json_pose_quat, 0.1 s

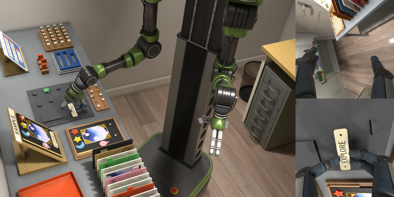R 440 -379 3, 5 -3 -100, -87 49 -6, 19, tips 0 -18 129, 12 17 130, -12 18 131. L 404 374 240, 69 32 -65, -59 -28 -76, 126, tips 0 75 145, 12 -74 147, -12 -74 147. Base. Camera 1414 688 1434, -62 -40 -68, -60 80 8
{"right": {"position": [0.440, -0.379, 0.003], "rotation": [0.015, -0.502, 0.864, -0.028], "gripper": 0.019, "thumb": [0.000, -0.018, 0.129], "index": [0.012, 0.017, 0.130], "middle": [-0.012, 0.018, 0.131]}, "left": {"position": [0.404, 0.374, 0.240], "rotation": [0.352, -0.766, 0.488, -0.226], "gripper": 0.126, "thumb": [0.000, 0.075, 0.145], "index": [0.012, -0.074, 0.147], "middle": [-0.012, -0.074, 0.147]}, "base": [0.000, 0.000, 0.000]}

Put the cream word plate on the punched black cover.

{"right": {"gripper": 0.014, "thumb": [0.000, -0.015, 0.128], "index": [0.012, 0.016, 0.130], "middle": [-0.012, 0.015, 0.130]}}
